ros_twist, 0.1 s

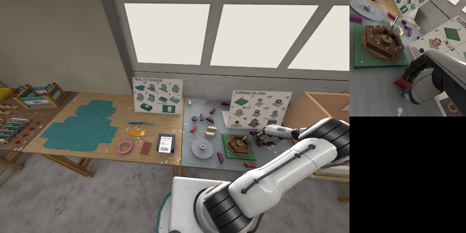R 495 -425 30, 4 5 -100, 66 75 6, 21, tips 21 46 176, 33 88 177, 9 89 178, -14 61 80, -31 60 72. Base. Camera 19 161 799, 65 6 -76, 9 -100 0

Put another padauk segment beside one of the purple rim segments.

twist: {linear: {x: 0.003, y: 0.010, z: 0.111}, angular: {x: 0.00, y: 0.00, z: 0.00}}
gripper: {position: 0.028}
thumb: {thumb_x: 0.000, thumb_y: -0.027, thumb_z: 0.000}
index: {index_x: 0.000, index_y: 0.019, index_z: 0.000}
middle: {middle_x: 0.000, middle_y: 0.019, middle_z: 0.000}
ring: {ring_x: 0.000, ring_y: 0.000, ring_z: 0.000}
little: {little_x: 0.002, little_y: -0.010, little_z: 0.021}
cmd_vel: {linear: {x: 0.000, y: 0.000}, angular: {z: 0.00}}
